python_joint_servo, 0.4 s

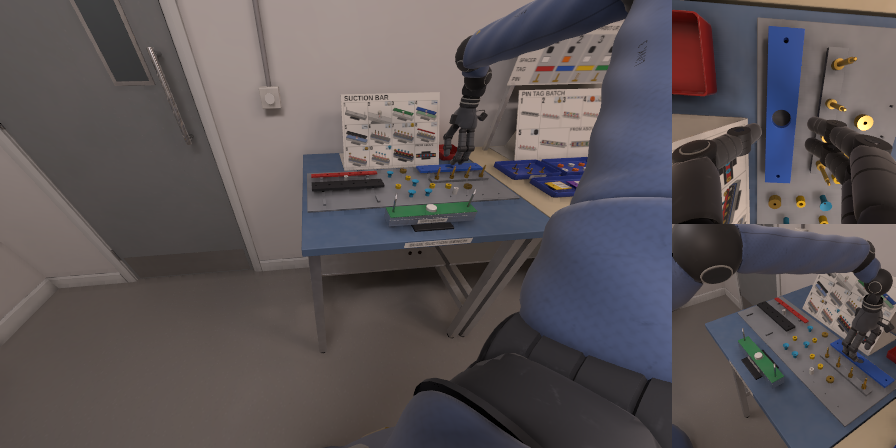R joints -31 133 -4 71 -62 48 -64, 688 -868 69, -1 0 -100, -93 37 1, 58, tips 0 -41 176, 15 40 178, -15 40 178. Torso joints 458. Base. Camera 131 -48 427, 69 -36 -63, -47 -88 0
arm.servo_j([-0.535, 2.324, -0.071, 1.232, -1.075, 0.829, -1.118])
arm.gripper.move(0.058)
arm.move_thumb(0.000, -0.041, 0.176)
arm.move_index(0.015, 0.040, 0.178)
arm.move_middle(-0.015, 0.040, 0.178)
torso.move(0.458)
base.move(0.000, 0.000, 0.000)

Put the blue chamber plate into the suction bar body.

arm.servo_j([-0.547, 2.308, -0.062, 1.237, -1.055, 0.801, -1.102])
arm.gripper.move(0.059)
arm.move_thumb(0.000, -0.041, 0.177)
